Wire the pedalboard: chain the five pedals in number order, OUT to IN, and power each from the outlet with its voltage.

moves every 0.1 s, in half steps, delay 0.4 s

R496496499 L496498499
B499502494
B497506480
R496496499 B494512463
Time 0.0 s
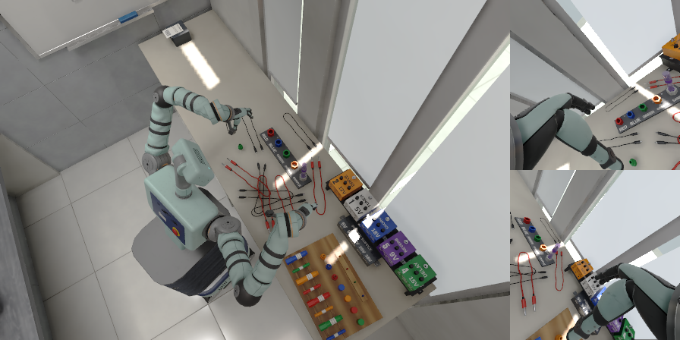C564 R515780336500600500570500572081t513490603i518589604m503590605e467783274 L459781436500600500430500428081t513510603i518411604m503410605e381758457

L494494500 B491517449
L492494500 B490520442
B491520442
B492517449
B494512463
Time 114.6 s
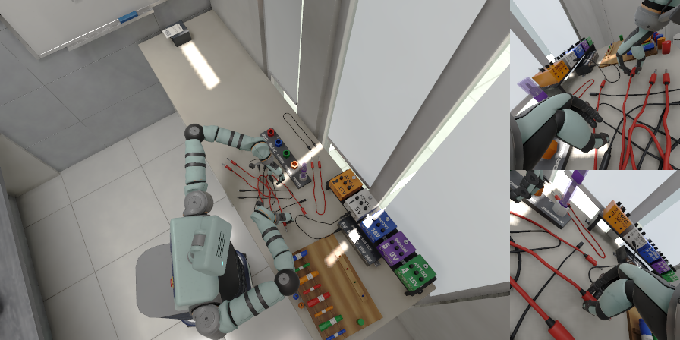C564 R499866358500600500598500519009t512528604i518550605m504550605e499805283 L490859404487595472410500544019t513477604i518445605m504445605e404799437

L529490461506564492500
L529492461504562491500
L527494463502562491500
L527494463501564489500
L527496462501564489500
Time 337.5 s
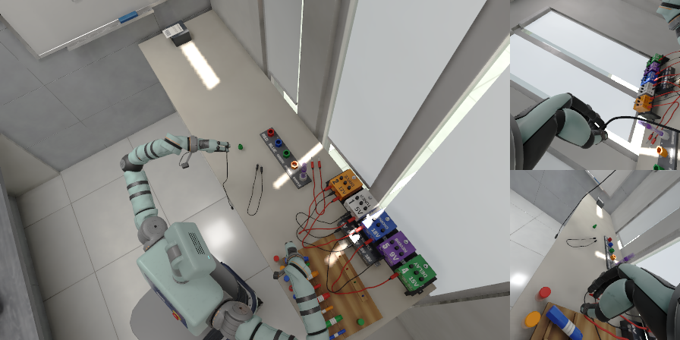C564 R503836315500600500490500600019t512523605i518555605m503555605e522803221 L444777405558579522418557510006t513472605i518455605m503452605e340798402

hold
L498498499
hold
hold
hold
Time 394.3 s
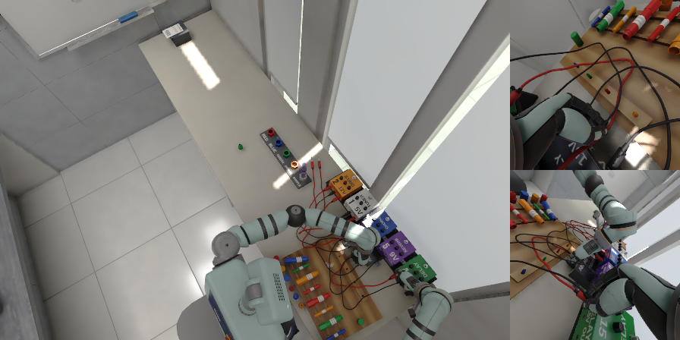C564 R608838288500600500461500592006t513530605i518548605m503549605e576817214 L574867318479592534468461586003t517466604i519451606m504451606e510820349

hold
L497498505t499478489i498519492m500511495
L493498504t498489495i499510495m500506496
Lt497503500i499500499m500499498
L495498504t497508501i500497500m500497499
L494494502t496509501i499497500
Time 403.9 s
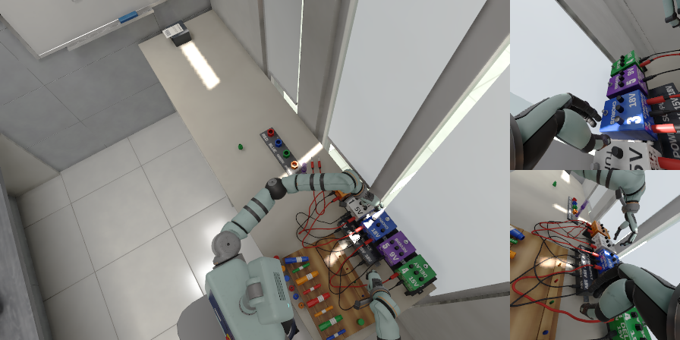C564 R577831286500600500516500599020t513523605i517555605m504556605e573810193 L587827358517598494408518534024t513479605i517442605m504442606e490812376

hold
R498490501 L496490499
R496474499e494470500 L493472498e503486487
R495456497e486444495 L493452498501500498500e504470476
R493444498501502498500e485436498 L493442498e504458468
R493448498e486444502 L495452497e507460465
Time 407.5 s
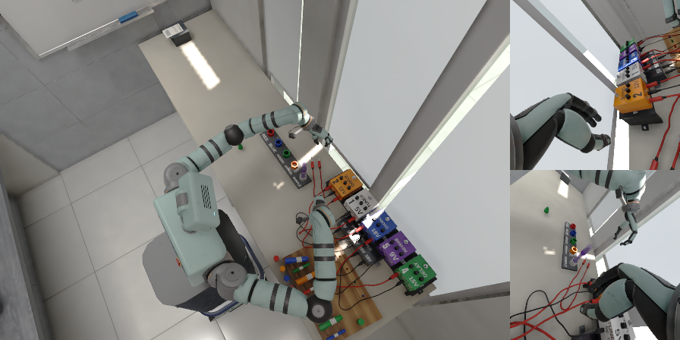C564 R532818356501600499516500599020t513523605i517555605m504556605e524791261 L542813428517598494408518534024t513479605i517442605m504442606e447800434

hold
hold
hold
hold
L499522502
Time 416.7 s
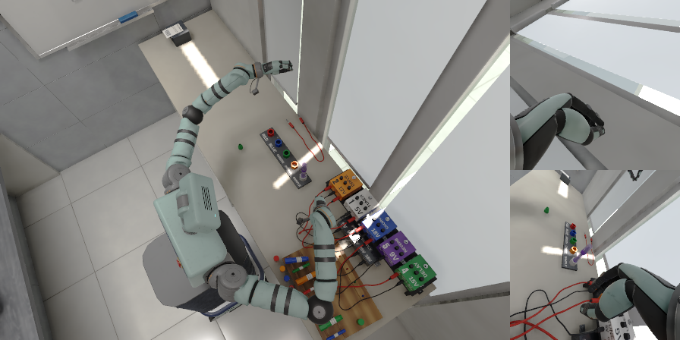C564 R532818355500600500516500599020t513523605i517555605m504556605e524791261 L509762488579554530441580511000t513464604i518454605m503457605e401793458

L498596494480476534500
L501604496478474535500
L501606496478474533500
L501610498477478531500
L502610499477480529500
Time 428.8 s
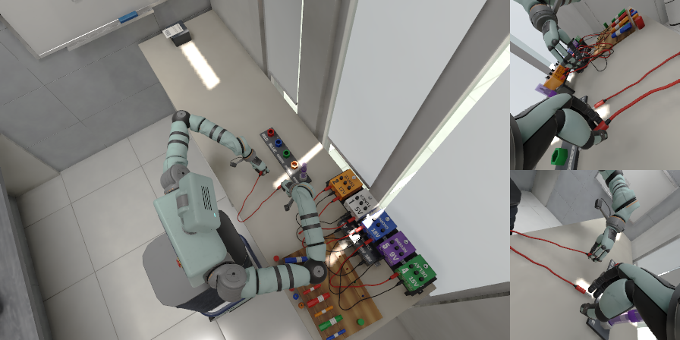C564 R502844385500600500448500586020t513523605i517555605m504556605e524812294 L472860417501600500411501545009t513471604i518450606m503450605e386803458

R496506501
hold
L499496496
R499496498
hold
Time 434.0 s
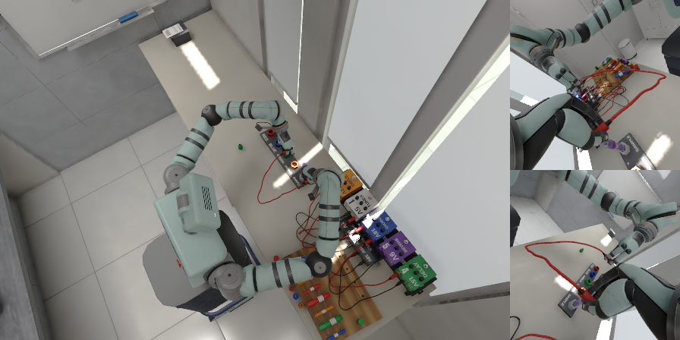C564 R525801378500600501447499585008t513528604i518549606m503549605e526787296 L505802412499600500445500584009t513473604i518452605m503452605e425783450

R501496496498500501500 Lt501482493m501505498
hold
L496498501
hold
hold
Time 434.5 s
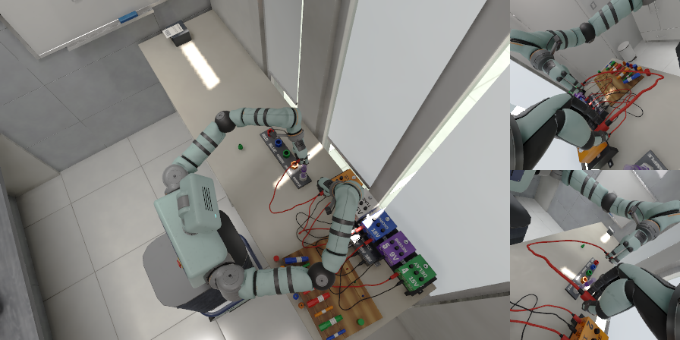C564 R537798366500600501448500586008t512528605i517549606m504549605e527785287 L516797400500600500449500586009t513473604i518452605m503452605e440779439

hold
R496498499
hold
hold
hold
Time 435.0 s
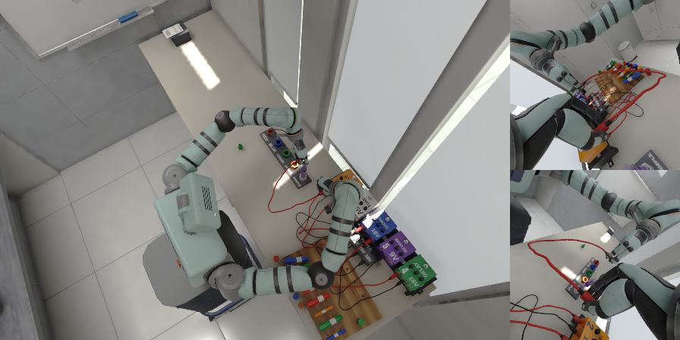C564 R537798366500600500448500586008t512528605i517549606m504549605e527784287 L516797401500600500448500586009t512473604i518452605m504451605e440779439

hold
B500495500
B500487500
B500478500
B500470500
B500461500
B500454500
B500447499
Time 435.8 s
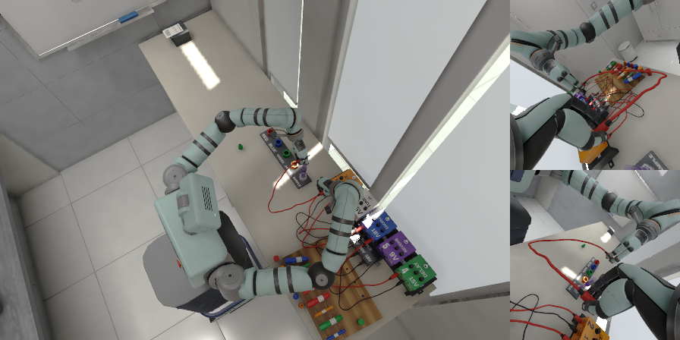C564 R537798365501600499448501586008t512528605i517549606m504549605e528785284 L517798400500600500448500586009t512473604i518452605m504451605e442779437

B500442499
B501438500
B501434500
B500432499
B500432499
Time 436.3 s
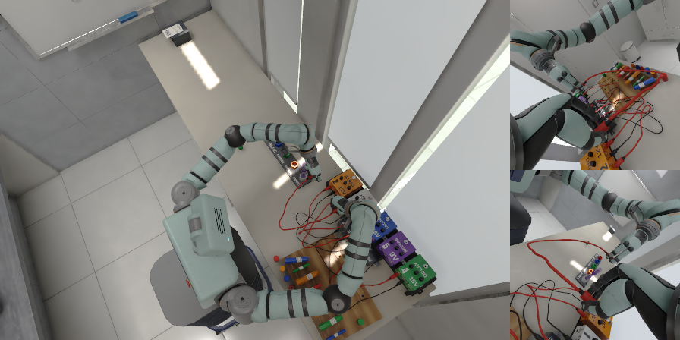C564 R549798345500600500448500586008t512528605i517549606m504549605e539785265 L529798380500600500448500586009t512473604i518452605m504451605e453779417

Lt503482494 B500432499
B500433500
B500436500
B500440499
B500446499
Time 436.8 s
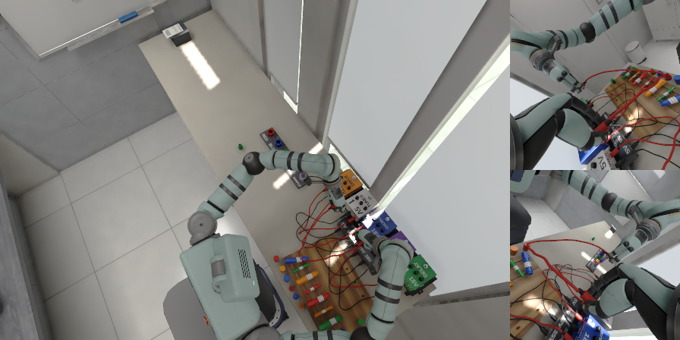C564 R568798314500600500449500586008t512528605i517549606m504549605e558785234 L548798348500600500449500586009t512473604i518452605m504451605e472779386

B500452500
B500459500
B500466500
B500475500
B500484500
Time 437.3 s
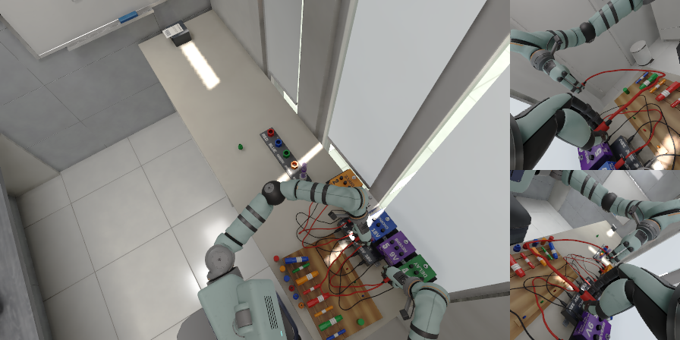C564 R586798283500600500449500586008t512528605i517549606m504549605e576785204 L566798318500600500449500586009t513473604i518452605m504451605e490779357

B500492500
hold
hold
hold
hold
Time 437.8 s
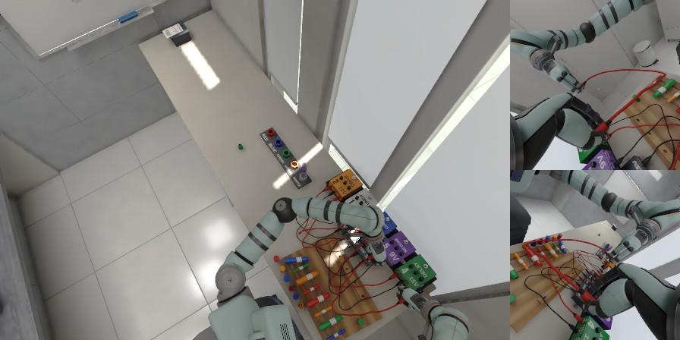C564 R595798269500600500449500586008t512528605i517549606m504549605e584784190 L575797303500600501449500586009t513473604i518452605m504451605e498779343

hold
hold
hold
hold
R498502501 L496502501
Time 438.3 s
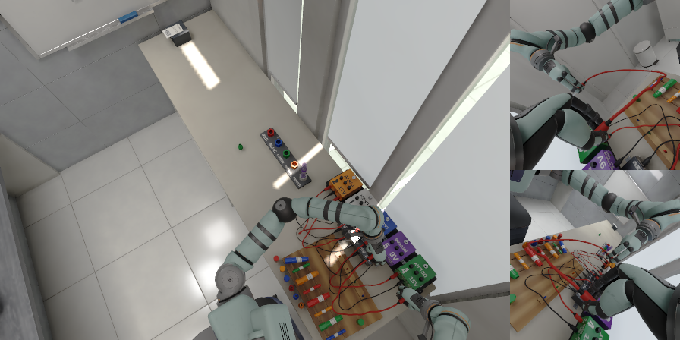C564 R594798269500600500449500586008t512528605i517549606m504549605e584785189 L574798304500600500449500586009t513473604i518452605m504451605e499779342

R500516500e507524509 L500516500e513534501
R500534500e513546509 L502534499e522562504
R502550501499500502500e516558506 L502550501499500502500e521572509
R502548501e516554504 L501548502e516564512
R496538499e516548500 L496538501e512558513
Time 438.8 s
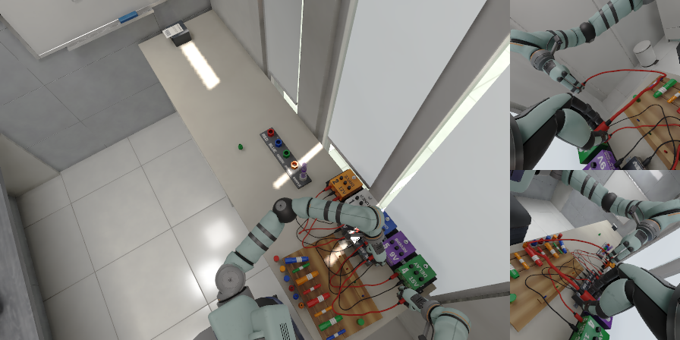C564 R595798269500600500449500586008t512528605i517549606m504549605e584785189 L574798304500600500449500586009t513473604i518452605m504451605e499779342

R491522496e517540502 L491522498e514546513
R490502494501500498500e511524503 L490502494501500498500e512528507
R493492496 L493492496
hold
hold
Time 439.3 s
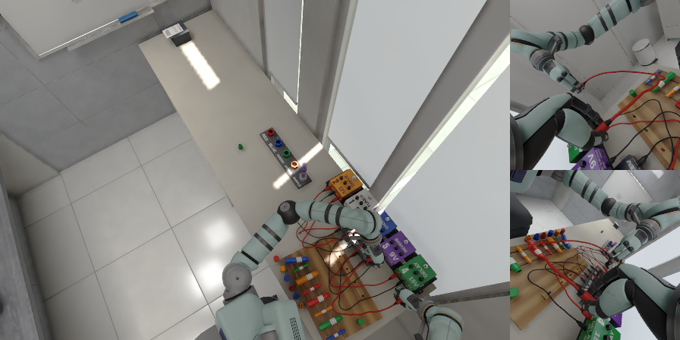C564 R596811270499600499449500586008t512528605i517549606m504549605e589798189 L575811304499600500449500586009t513473604i518452605m504451605e503797345

hold
hold
hold
hold
R498498501
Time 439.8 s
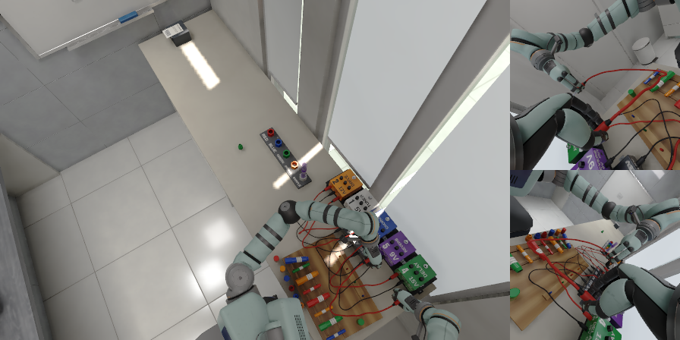C564 R594811269500600500449500586008t512528605i517549606m504549605e590801189 L574811303500600500449500586009t513473604i518452605m504451605e503799347

R513504511 L504498507
R531518523 L515502517
R534550524 L523512525500498500500
R526578520499500502500 L528522527
R518592514 L525530524500498500500
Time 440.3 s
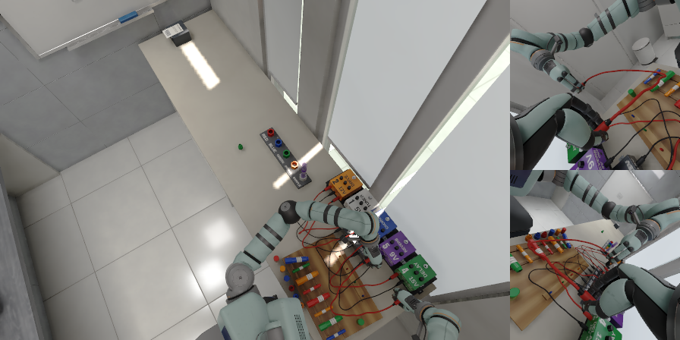C564 R595812269500600500449500586008t512528605i517549606m504549605e590801189 L574811303500600500449500586009t513473604i518452605m504451605e503800347

R513594509 L520534519500496500500
R512594507500498500500 L519538518
R513590509 L519538516
R510570508 L513530511502498499500
R507544504 L508518506
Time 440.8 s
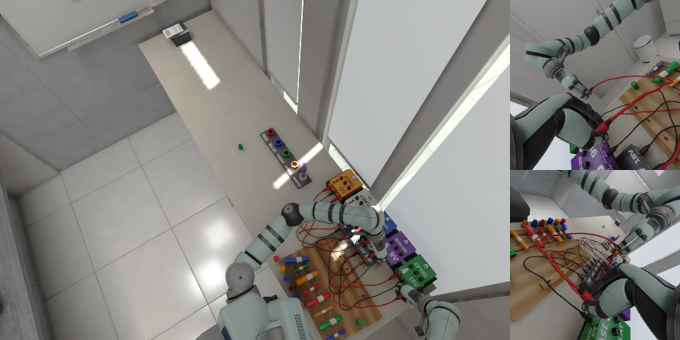C564 R603828275498600499449500586008t512528605i517549606m504549605e590810194 L581816310500600500448500585009t513473604i518452605m504451605e506802344

R502520501t503519494 L501506502
hold
hold
hold
hold
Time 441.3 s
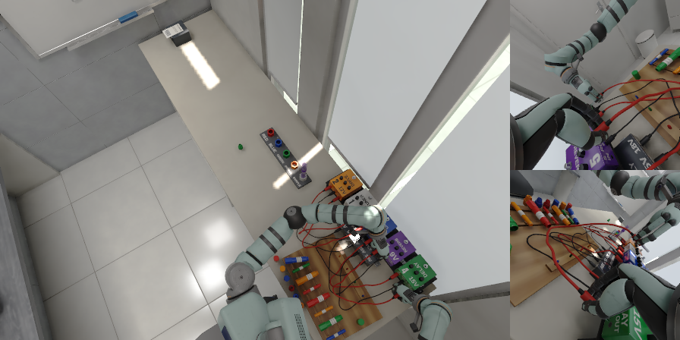C564 R606849277498600499448500585008t512528605i517549606m504549605e589822196 L586825314499600500446499584009t513473604i518452605m504451605e508807343

hold
hold
L498496499
hold
R500496500500498500500
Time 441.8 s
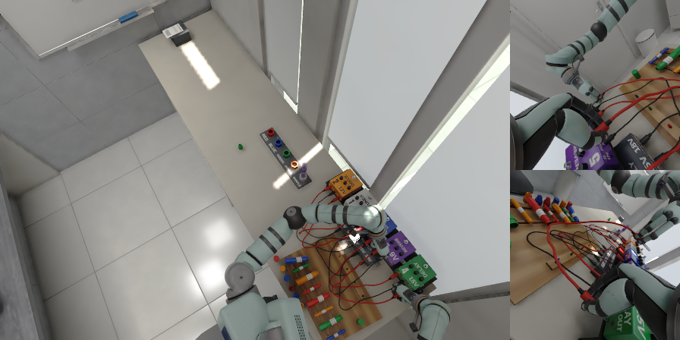C564 R606850277498600499448500585008t513528605i517549606m504549605e589823196 L586826314500600500446499584009t513473604i518452605m504451605e508807343

R504494501500496500500t501519493i500487494m500494497
R505494503
R505496505
R505498505
R505496505
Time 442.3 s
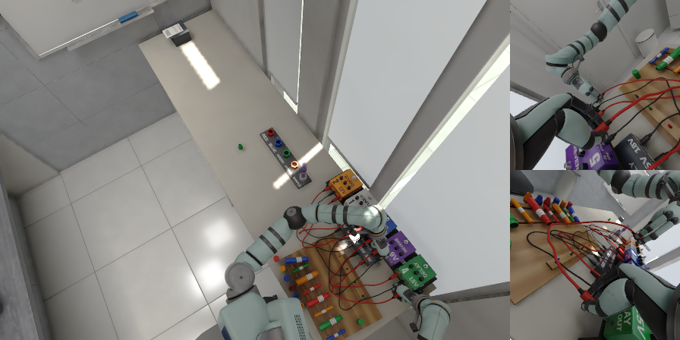C564 R607850277498600499447500585008t513528605i517549606m504549605e589823196 L586826314500600500446499584009t513473604i518452605m504451605e508807343

R507496504
R507498504
R505498503 Lm499504498
R500496500501500498500
hold
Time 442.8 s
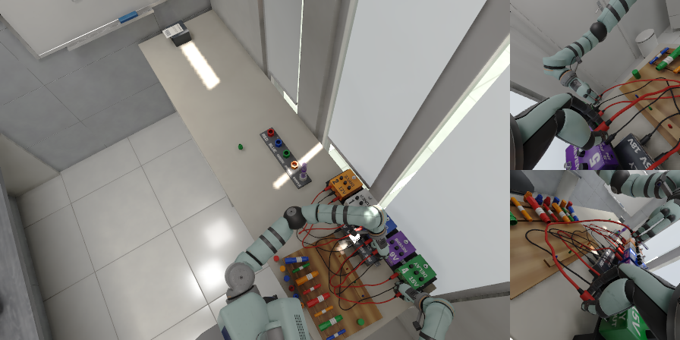C564 R609850278498600499446500584008t513527605i518548605m504549605e589822199 L586826314500600500446499584009t513473604i518452605m504451605e508807343

hold
R501498502
R503498503t503529486i498482491m500491495
R507498504t505540476i497474485m500487493
R512498507t505541475
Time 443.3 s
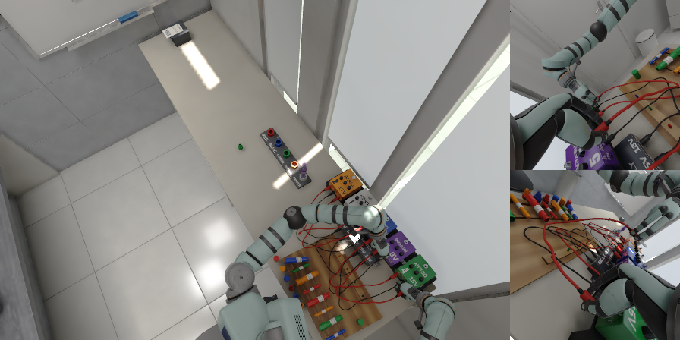C564 R610850279499600499446500584008t513527605i519548605m504549605e589822200 L586826314500600500446499584009t513473604i518452605m503451605e508807343

R515498508i498473484m501487493
R512498507
Rt504540475
R507500502
hold
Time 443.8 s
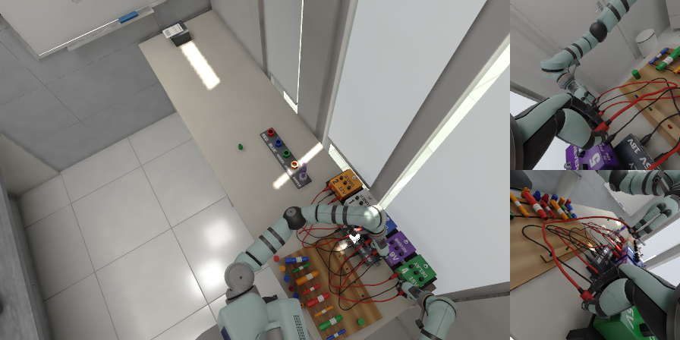C564 R612850280499600500446500584007t514529605i518548605m502548605e588821203 L586826313500600500446499584009t513473604i518452605m503451605e508807343

Rt502539475m502487493
hold
R502498501t501538477i498473485
R499498498
R497498497
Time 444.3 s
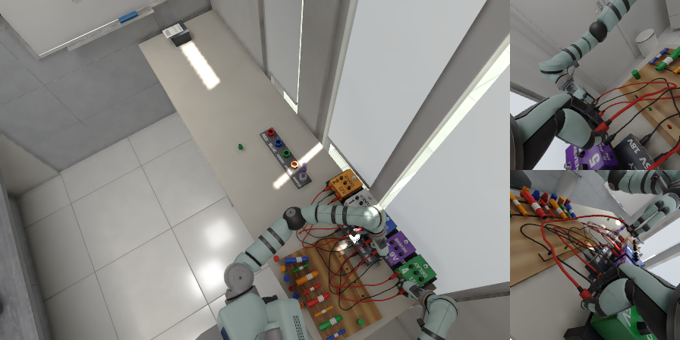C564 R613850281499600500446500584007t515529605i518548605m502548605e588821205 L586825313500600500446499584009t513473604i518452605m503451605e508807343

R495496497500500500500t500530486i498479490m499490496
Rt500511497i500493498m499497499
Rt501500500i500501500m501500500
Rt501499500i499501500m501501500
R496498499t500499499i499502499m501502499
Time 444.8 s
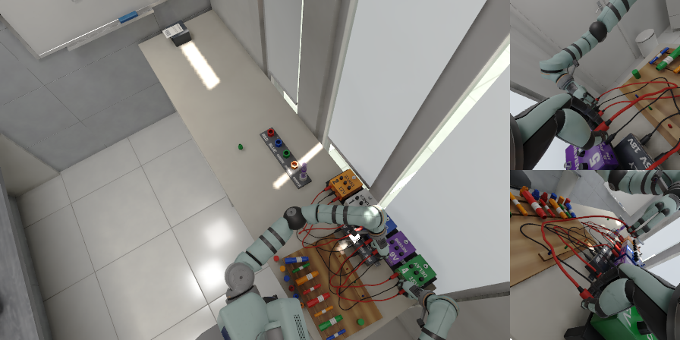C564 R613850281499600500446500584007t515529605i518549605m505548605e588821204 L586826314500600500446499584009t513473604i518452605m503451605e508807343

Rt500499499i500502499m500503499
R495498497t500495499i500505500m500506500
R493498496t498496500m499508501
R488498495t498498500i500502500m499508501
R483498490499502498500m499508501
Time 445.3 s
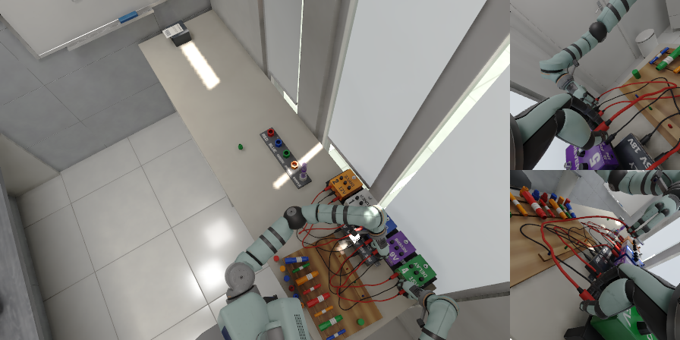C564 R613850281499600500446500584012t515526605i518551605m505550605e588821203 L586826314500600500446499584009t513473604i518452605m503451605e508807343

R478500487t499504500i500497500m499502501
R480500489t499506500i500496500m499497501
R487498491 Lt501482494i499512495m501504499
Rt500505500i500495500m500495500
Rt500504500i500496500m500495500
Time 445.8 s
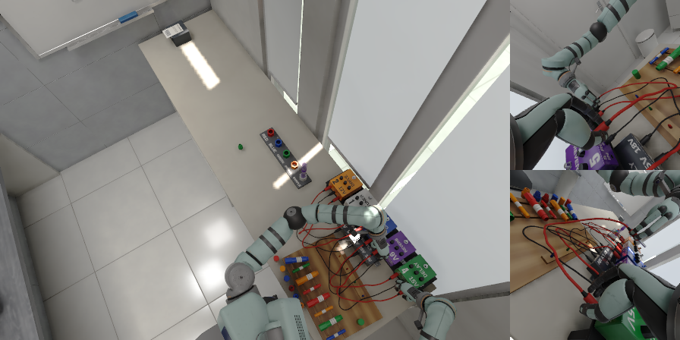C564 R610850279500600500447500585021t514522604i518555605m504558605e589822200 L586826314500600500446499584009t513473604i518452605m503451605e508807343

R498496499t500504500i500496500m500495500
Rt500504500i500495500m500495500
Rt499500500i500495500m500500499
Rt500502499i500499499m500498499
R502498501t501518494i499490496m500492497
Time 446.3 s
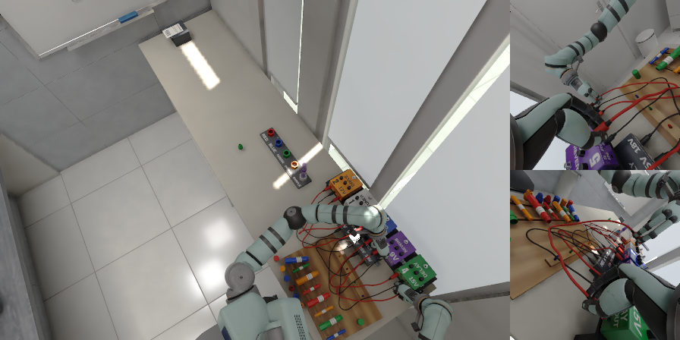C564 R608850278500600500447500585007t513530605i518548605m503551606e589823197 L586826314500600500446499584009t512473604i519452605m504450606e508807343

R507498502t504531485i498481490m501488495
R512498505t505539477i497475486m501485493
R519498509
R525498514
R525500514t503536477m500484492 Lt503482494m500506498
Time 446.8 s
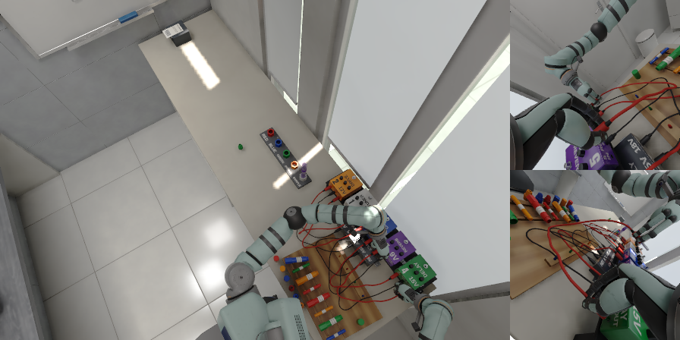C564 R609850278499600500447500585004t514531605i518546605m503549606e589823198 L586826313500600500446499584009t512473604i519452605m504450606e508807343

R519498509i497474485
R519498509501502498500
hold
hold
hold
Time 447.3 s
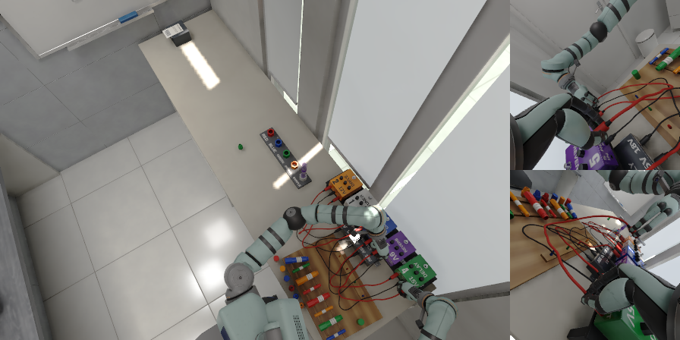C564 R612850280499600500447500585002t520534604i519546606m506550606e588822203 L586825313500600500446499584009t512473604i519452605m504451606e508807343

R504496501t500534478
R495496495t498527485i497481490m497487494
R495496495t494508496i499496497m498496497
R495494497t493491501i500508500m498504499 L496498499
Rt493489500i500510500m499507499 L491508496
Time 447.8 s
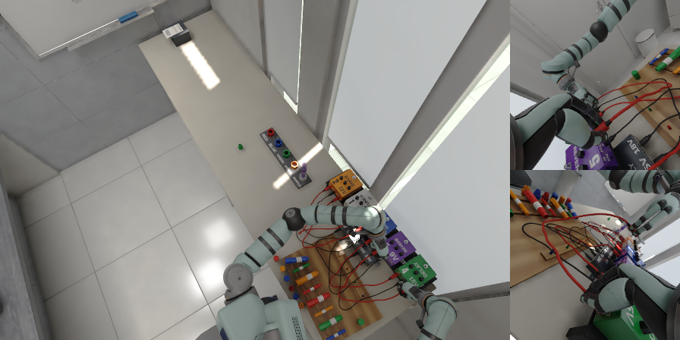C564 R612851280500600500446500584001t521534604i519546606m507550606e588822204 L585825313500600501446499584009t512473605i519452605m504451606e509807343

R496490499t493488500i499510500m499507499 L486524495498500501500
R493480498i499505500m499506500 L484540494
R489470497t499498500i500501500m499505500 L484550494498502501500t504482493
R488458495i500499500m499500500 L486554494
R490446494500502500500 L491554496
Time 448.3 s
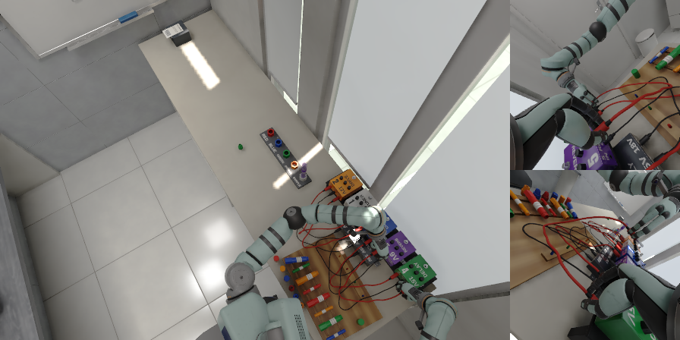C564 R612850279500600500447500585014t514526604i518554605m504553605e589822201 L586828313500600500446500584009t512473605i519452605m504451606e508808344

R492430494500504500500t501501500 L498554499498502501500
R493420498500506500500 L503550503
R496434499500506500500 L505534505
R498456501500504500500 L505516503
R498476501500502500500 L502506499
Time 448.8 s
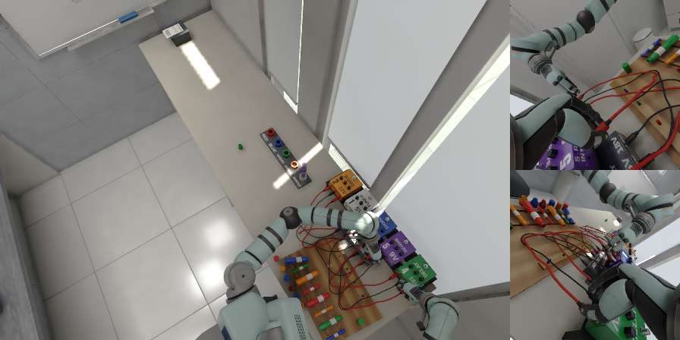C564 R610840278500600500448500586021t512522604i518556605m503557605e589818199 L583843312499600499447500585009t513473604i519452605m504451606e504818346

hold
hold
hold
hold
L496496501
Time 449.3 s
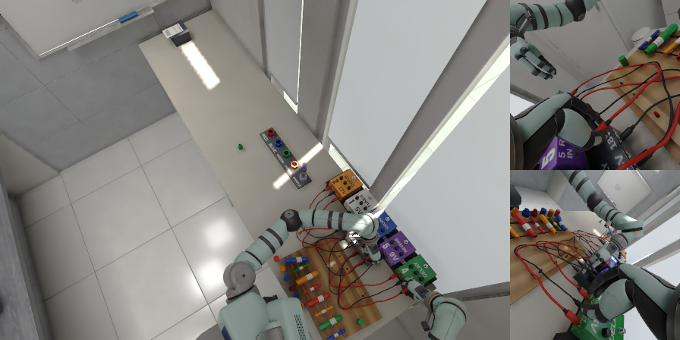C564 R610827278500600500452500587021t513523604i518556605m503556605e590809200 L584850313499600498447501585009t513473604i519452605m504451606e505823345

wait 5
L501496502503502497500
L503496503505502495500
L505496503
L505496503
L505496505t502482494m500506497
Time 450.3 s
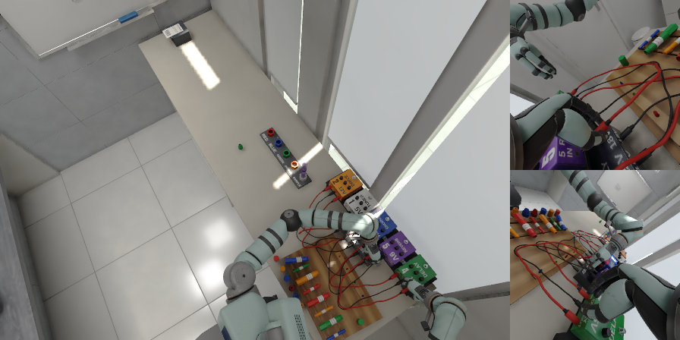C564 R610828278500600500452500587021t513523604i518556605m503556605e590809200 L584850313499600499447501585009t513473604i519452605m504451606e505823345

L505498505
L507498504
L507496504
L503496503
hold
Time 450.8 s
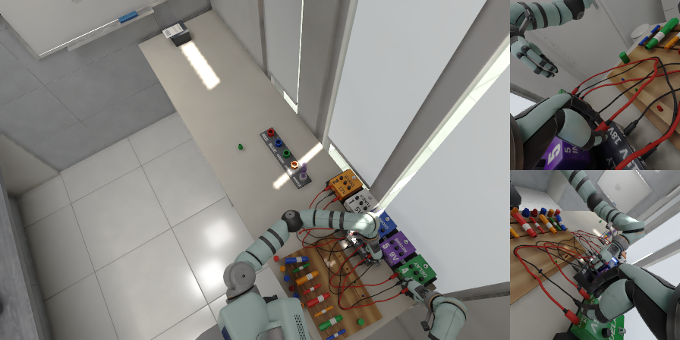C564 R610828278500600500452500587021t513523604i518556605m503556605e590809200 L587850315501600500448500585009t513473604i519452605m503451605e506822344

hold
L501498502t502478491i498515494m501507497
L505498503t504466482i497523488m501511494
L508496506t506461476i497527484m501514492
L510498508t506460475i497528483m500515492
L510498508
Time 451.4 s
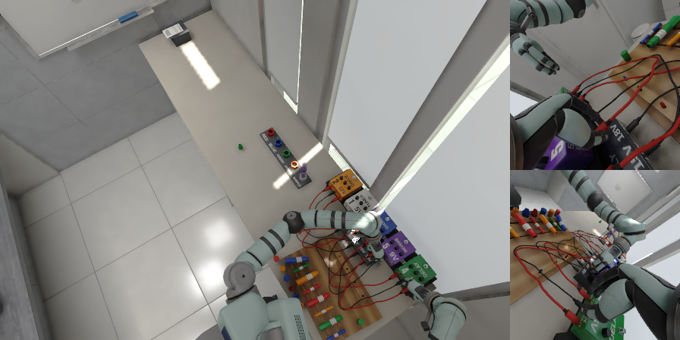C564 R610828278500600500452500587021t513523604i518556605m503556605e590809200 L588850316501600500448500585009t513473605i519452605m503452605e507822343

L510498506t505461476
L507498504502500499500
hold
hold
hold
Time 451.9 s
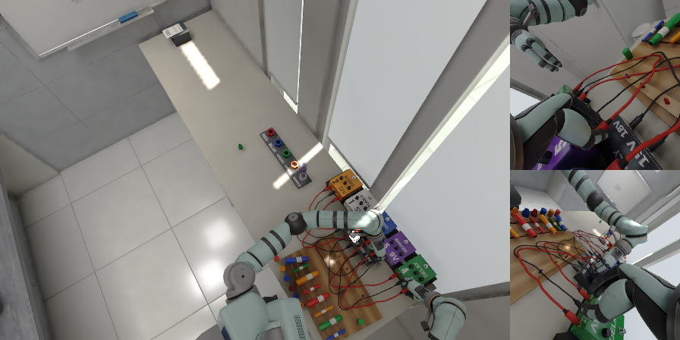C564 R610828278500600500452500587021t513523604i518556605m503556605e589809200 L590850317501600500448500585007t514472604i518452605m507452605e509821341

L501498502
L498498501t504462477i497527484
L498496501500500500500
L496496499t503470485i498521489m498511494
Lt501489497i499507498m499504499
Lt501500500i500499500m501500500
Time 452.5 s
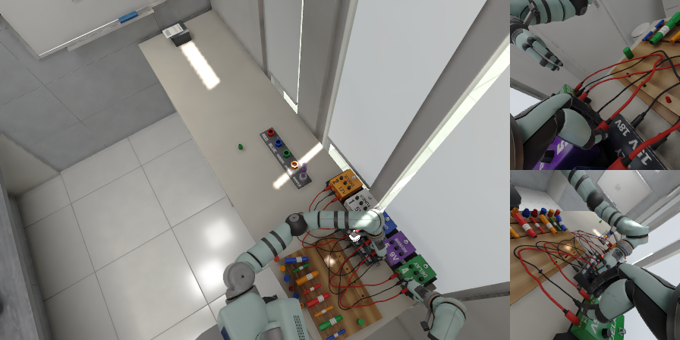C564 R609828278500600500452500587021t513523604i518556605m503556605e589810201 L591850317501600500448500586007t514472604i518452605m506452605e510821340

Lt501501500m501499500
Lt501501499i500498499m501498499
Lt500501499m501497499
Lt500504500i500494500m501494500
L495496497t499503500m500493500
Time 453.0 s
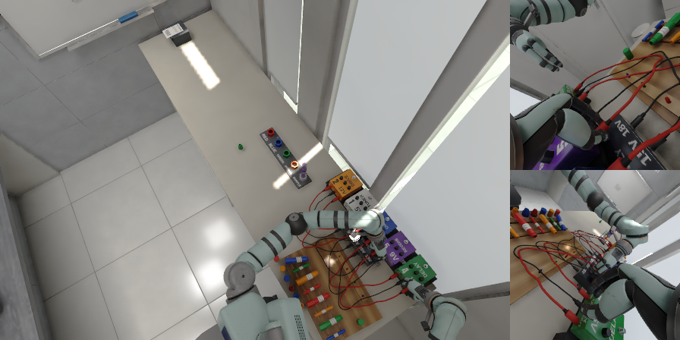C564 R610828278500600500452500587021t513523604i518556605m503556605e590809200 L591850317501600500448500586010t514473605i518451606m505451606e509821341

L490498494t499501500i500496500m499492500
L483500490501500502500m497493501
L478500487t499497500i499504500m497499501
L480500489499500502500t499495500m498502501
L486498494i500505500m500504500
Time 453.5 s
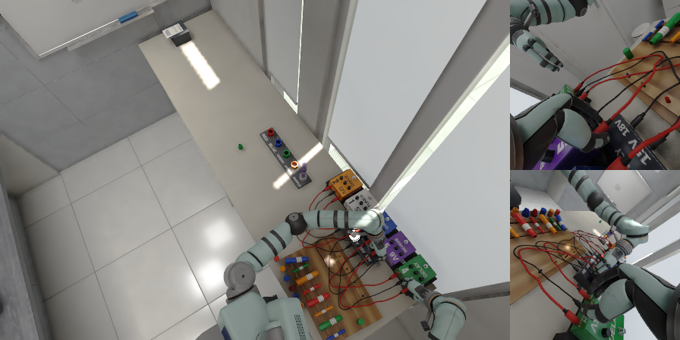C564 R610828278500600500452500587021t513523604i518556605m503556605e590809200 L591849317501600500448500586018t514477604i518446605m506448604e509821341

Lt500496500i500506500m500505500
Lt500497500i500505500m500505500
Lt500497500i500506500m500505500
Lt500497500i500506500m501500500
Lt500497501
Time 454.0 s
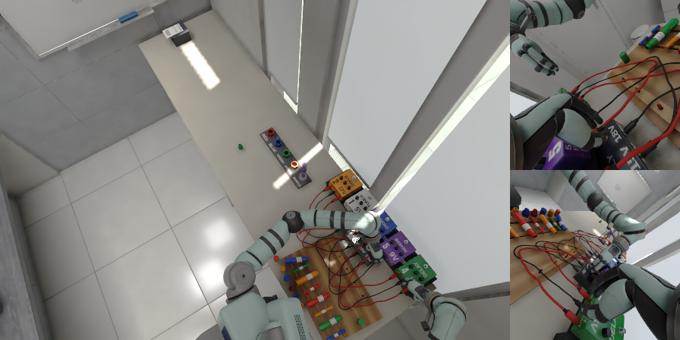C564 R610828278500600500452500587021t513523604i518556605m503556605e590809200 L587850315500600500448500586014t513473604i518449605m503446605e506822344

Lt501493498i499507497m500504499
L499500502t502478490i498517492m500511496
L504500505t505465480i497526485m500515493
L508498508t505464478i497528484m501516493
L514498513m501515493
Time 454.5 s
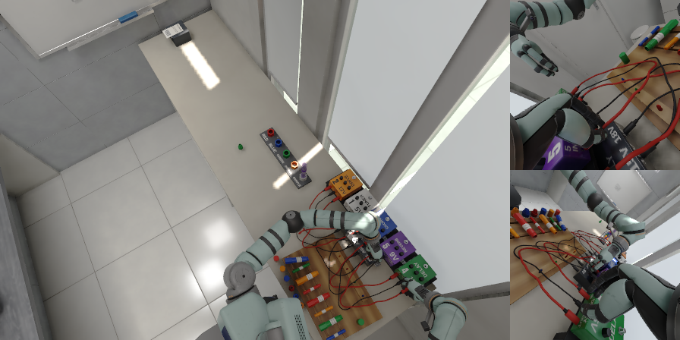C564 R610828278500600500452500587021t513523604i518556605m503556605e590809200 L587850315500600500448500586006t513471605i518454607m504449605e506822344

L519500516
L519500518t505464478m502515492
L519500518i496528484
L520502519
hold
